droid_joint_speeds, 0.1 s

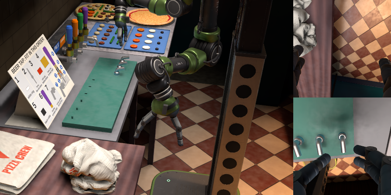R joints 28 14 78 35 -112 73, 476 -370 126, -10 0 -99, -1 -100 0, 40, tips 0 -29 145, 12 28 147, -12 28 147. L joints 60 -12 115 -36 -110 -66, 183 516 167, 10 17 -98, -100 -1 -10, 126, tips 0 75 145, 12 -74 147, -12 -74 147. Torso joints 812. Base. Camera 107 1697 994, 9 -86 -50, -99 -14 6

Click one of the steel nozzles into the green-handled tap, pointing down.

[0.01, -0.02, 0.00, -0.01, 0.01, -0.02, 0.69, 0.000, 0.000, 0.000, 0.000, 0.000, 0.000, 0.000, 0.000, 0.000, 0.00, 0.00, 0.00, 0.00, 0.00, 0.00, 0.00, 0.000, 0.000, 0.000, 0.000, 0.000, 0.000, 0.000, 0.000, 0.000, 0.000, 0.000, 0.000, 0.00]
